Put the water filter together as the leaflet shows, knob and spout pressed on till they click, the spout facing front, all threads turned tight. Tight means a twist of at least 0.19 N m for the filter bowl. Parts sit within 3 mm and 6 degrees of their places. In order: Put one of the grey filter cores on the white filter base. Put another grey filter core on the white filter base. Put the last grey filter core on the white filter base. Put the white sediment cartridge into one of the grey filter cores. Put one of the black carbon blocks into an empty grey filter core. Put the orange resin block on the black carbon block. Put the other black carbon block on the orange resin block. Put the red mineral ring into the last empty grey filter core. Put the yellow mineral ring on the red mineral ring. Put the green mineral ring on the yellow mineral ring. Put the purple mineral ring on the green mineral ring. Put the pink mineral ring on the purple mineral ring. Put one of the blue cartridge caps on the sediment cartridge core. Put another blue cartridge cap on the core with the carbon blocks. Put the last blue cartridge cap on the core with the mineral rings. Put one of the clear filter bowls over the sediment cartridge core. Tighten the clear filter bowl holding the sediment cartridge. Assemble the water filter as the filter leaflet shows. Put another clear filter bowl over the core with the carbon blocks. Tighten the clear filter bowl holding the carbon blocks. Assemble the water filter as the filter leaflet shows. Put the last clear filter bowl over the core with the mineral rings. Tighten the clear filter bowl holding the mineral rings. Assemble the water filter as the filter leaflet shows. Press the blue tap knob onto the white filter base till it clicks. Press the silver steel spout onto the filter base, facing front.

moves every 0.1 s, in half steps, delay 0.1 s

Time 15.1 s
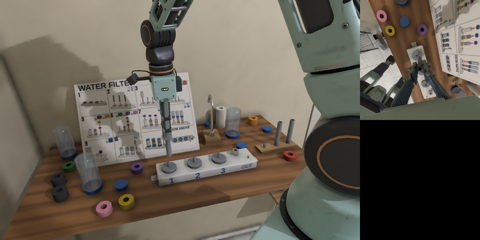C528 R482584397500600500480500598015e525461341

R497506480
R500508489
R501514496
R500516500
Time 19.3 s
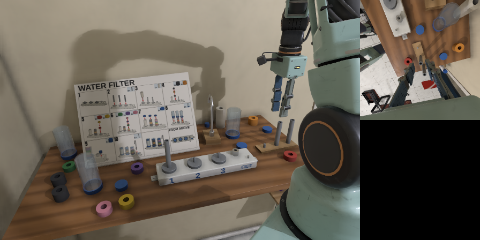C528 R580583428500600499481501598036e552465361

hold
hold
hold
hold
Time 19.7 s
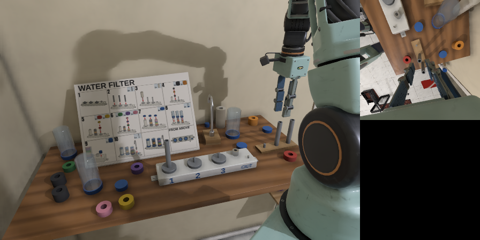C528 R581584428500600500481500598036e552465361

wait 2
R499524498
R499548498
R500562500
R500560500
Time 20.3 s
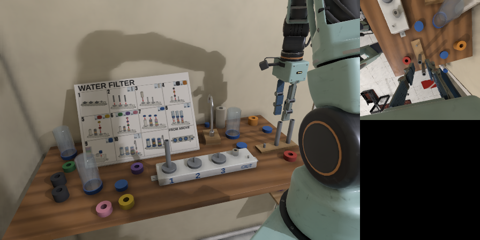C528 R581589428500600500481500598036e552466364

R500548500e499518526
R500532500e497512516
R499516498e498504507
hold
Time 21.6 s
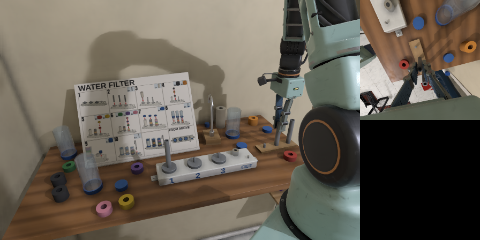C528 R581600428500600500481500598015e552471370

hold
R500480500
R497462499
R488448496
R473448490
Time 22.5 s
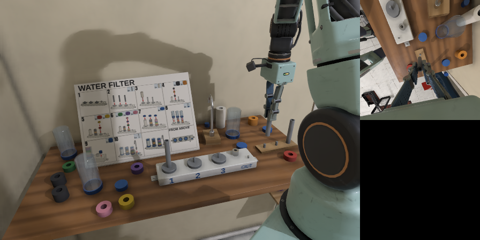C528 R565585423501600500481500598015e547462355

R404482468
R406486470
R406488468
R404490468
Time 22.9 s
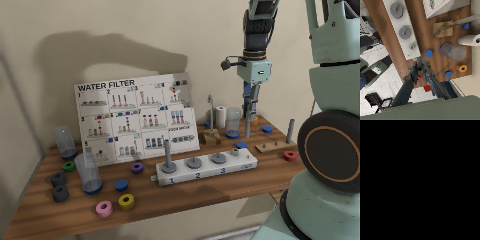C528 R544582416501600500481500598015e542458346

R404494468
R404496468
R406502468
R404504468e471502485
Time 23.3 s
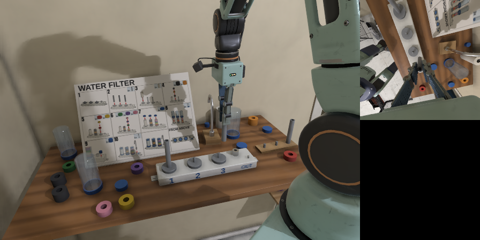C528 R523581409501600500481500598015e538457341

R408510469
R416512473
R438512480
R462508488
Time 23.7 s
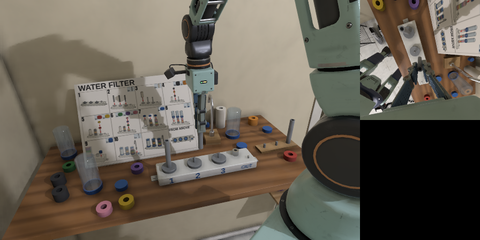C528 R505583403501600500481500598015e532458340

R483504493
R495502498
hold
hold
hold
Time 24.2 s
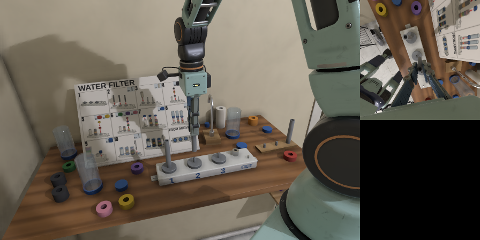C528 R503584402500600500481500598015e531459340

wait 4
R500504487503500501500
R498506477
R499508479503500501500
R499510490
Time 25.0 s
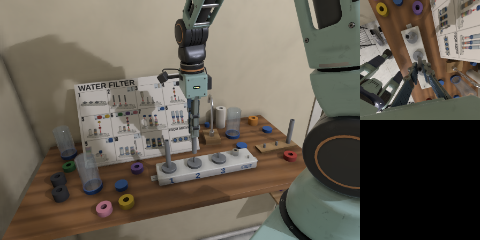C528 R503585399500600501481498598015e532458338

R501514496
R499516498
R500514500
R500514500
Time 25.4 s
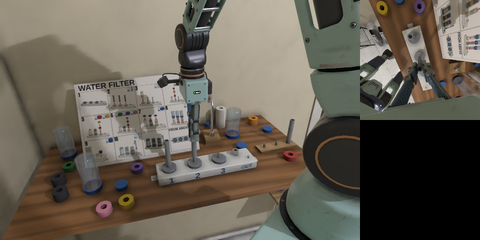C528 R503588398499600502481498598015e531458339

R502520499
R500526500
R500516500
R500504500
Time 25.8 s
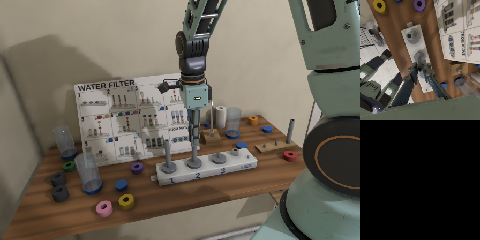C528 R503592398499600501481498598015e529459341

hold
hold
R500500500500500500521
hold
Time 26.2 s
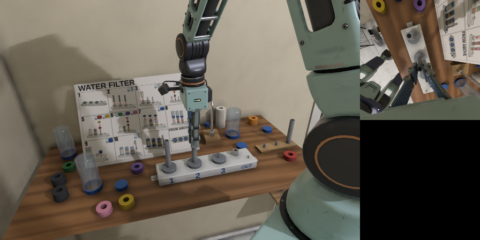C528 R503592398499600502481498598015e529460341

hold
hold
hold
hold
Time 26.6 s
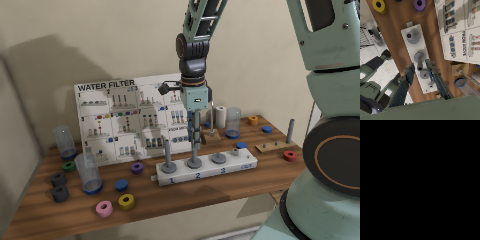C528 R503592398499600502481498598036e529460341

R501478502
R505454502
R522434507
R541424515
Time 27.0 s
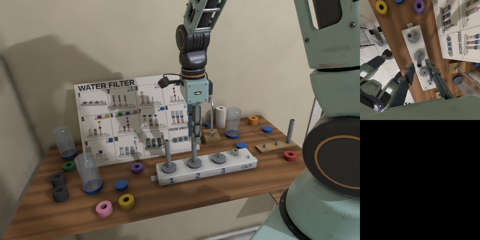C528 R505584399499600502481498598036e534457337

R566436523
R581454531
R591472535
R596484536
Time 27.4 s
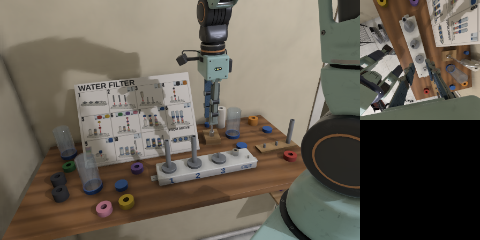C528 R519573404499600502481498598036e541455333

R598494535499500498500
R598498535
R596502536499500498500
R596506536
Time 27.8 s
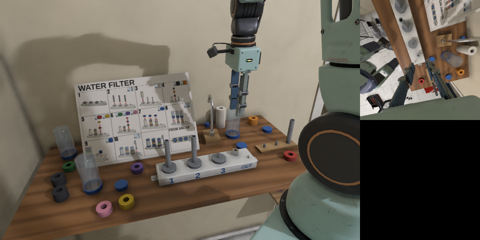C528 R543572413499600501481499598036e545455337

R598508535
R598512535
R596514536
R596514536499500498500e507520555
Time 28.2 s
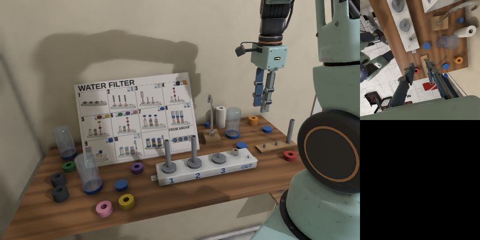C528 R564574421499600501480499598036e547458347

R596518536e510524558
R594522537e518526557
R591524534e524528555
R583528530
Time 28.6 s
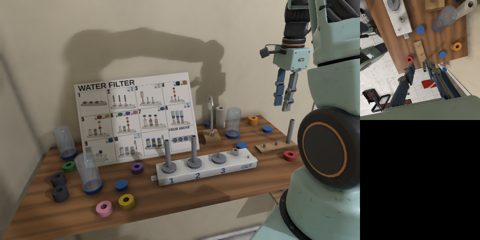C528 R582578427499600500481500598036e550463357

R559528522
R532524512
R512512504
R503504501
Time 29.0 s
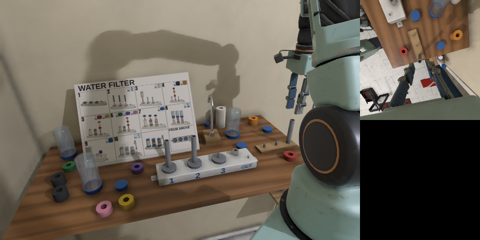C528 R593584431500600500481500598036e555468367

hold
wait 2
R500500500
hold
hold
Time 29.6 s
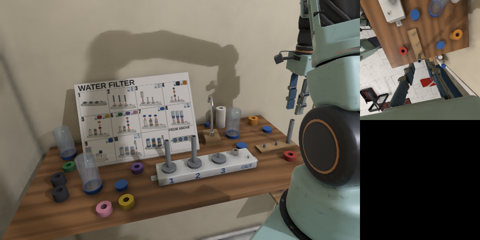C528 R593584431500600500481500598036e555468367

R499524498
R501548497
R502562499
R502560499
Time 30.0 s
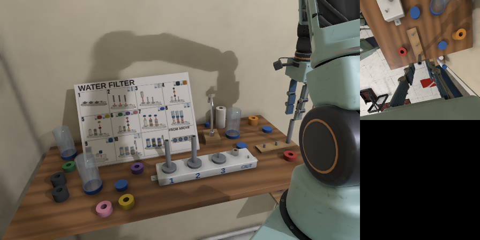C528 R593590431500600500480500598036e555470369

R500548500
R500532500
R499516498
hold
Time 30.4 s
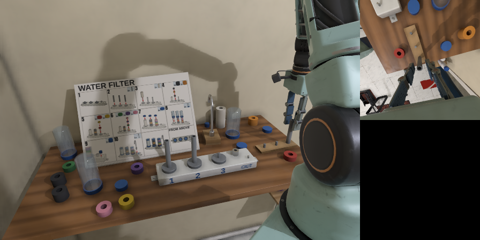C528 R594600431500600500481500598036e557474374

hold
hold
R501500502500500500473
hold
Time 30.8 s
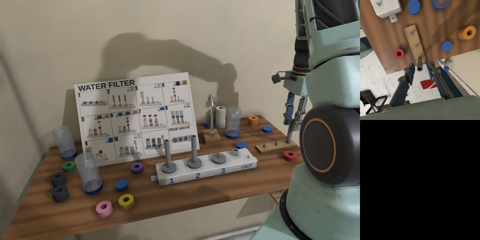C528 R593600431500600500481500598036e557474374

R500500500
hold
hold
hold
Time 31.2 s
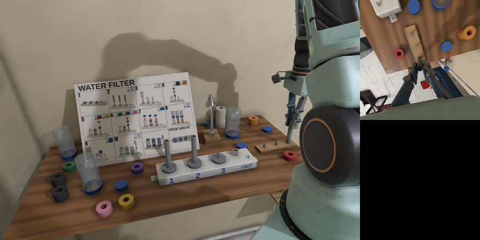C528 R593600431500600500481500598015e557474374

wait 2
R500480500
R497460499
R485448495
R471448489e475474466
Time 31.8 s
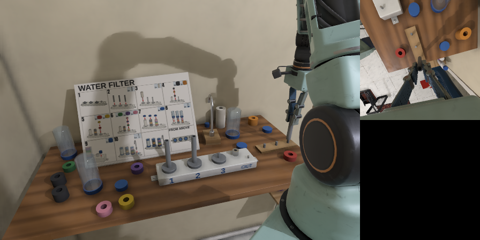C528 R592593431500600501481499598015e556470370

R442454480
R418466472
R408474467
R405478466
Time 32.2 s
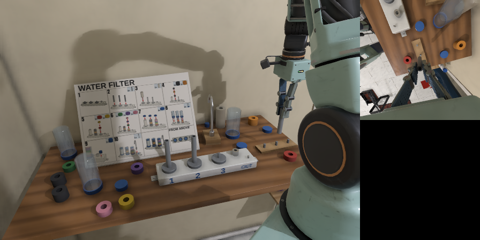C528 R576584425501600501481499598015e548463359

R403482467
R403486467
R403490467
R401494467
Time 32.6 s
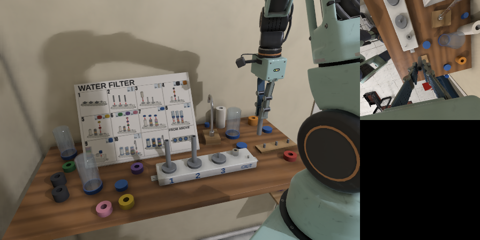C528 R555581418500600501481499598015e543459348

R403498467
R403502467
R406508468
R413512470
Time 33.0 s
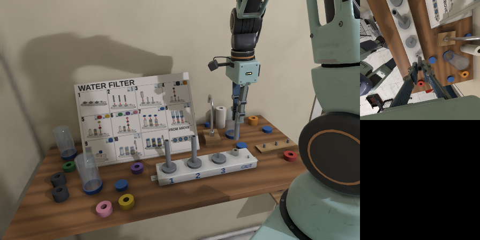C528 R537581411501600501481500598015e541457342

R434512477
R459510485
R481506494
hold
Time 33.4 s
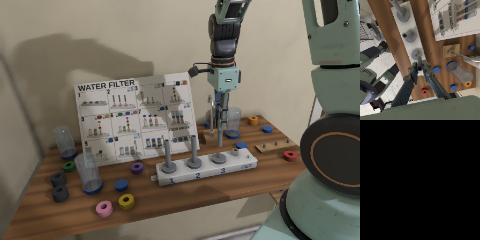C528 R524584407500600500481500598015e537457341

hold
hold
hold
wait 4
R498504488499500498500
